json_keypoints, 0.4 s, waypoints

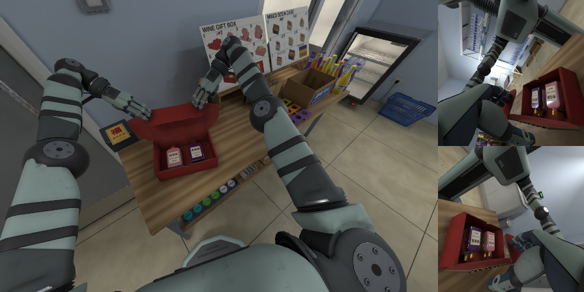R 599 -105 1026, 11 31 -95, -69 71 15, 70, tips 13 -2 105, 18 80 105, 4 80 105, -10 81 102. L 595 138 1022, 8 -39 -92, 68 69 -23, 71, tips 13 2 105, 17 -81 105, 3 -81 105, -10 -81 102. Base. Camera 128 -21 1366, 59 -17 -79, -28 -96 0
{"right": {"points": [586.1, -142.3, 1139.7, 630.2, -137.3, 1019.5, 568.4, -73.6, 1033.0], "thumb": [12.8, -2.1, 104.6], "index": [17.5, 80.2, 105.0], "middle": [3.6, 80.2, 105.1], "ring": [-10.3, 81.1, 101.9]}, "left": {"points": [585.6, 184.0, 1132.1, 626.0, 169.3, 1011.3, 564.1, 106.3, 1032.4], "thumb": [12.8, 2.5, 104.5], "index": [17.4, -81.2, 105.2], "middle": [3.1, -80.6, 105.1], "ring": [-10.3, -80.6, 101.9]}, "base": [0.0, 0.0, 0.000]}

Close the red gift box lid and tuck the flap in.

{"right": {"points": [586.7, -141.9, 1137.1, 631.2, -136.8, 1017.3, 570.1, -74.0, 1030.1], "thumb": [12.6, -2.1, 104.6], "index": [17.5, 79.5, 105.1], "middle": [3.7, 78.6, 105.3], "ring": [-10.2, 81.3, 101.9]}, "left": {"points": [585.6, 183.1, 1130.2, 627.1, 169.7, 1009.7, 565.6, 107.0, 1029.1], "thumb": [12.6, 1.7, 104.7], "index": [18.4, -79.1, 105.6], "middle": [3.9, -79.6, 105.0], "ring": [-10.3, -80.5, 101.9]}, "base": [0.1, 0.0, 0.000]}
